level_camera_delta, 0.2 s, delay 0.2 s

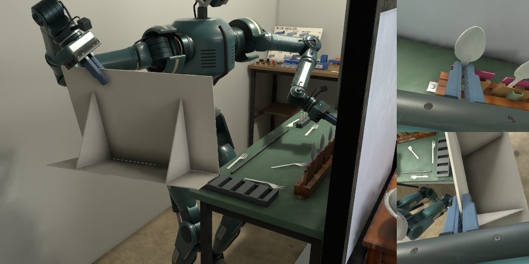R -247 231 1037, 58 81 3, -31 26 -91, 3. L 547 521 1480, 75 44 -49, -54 0 -84, 6. Base. Camera 623, 0 34 94, 100 1 0

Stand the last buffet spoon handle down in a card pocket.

R500499500500500499497 L499510500500500500495 B500500500
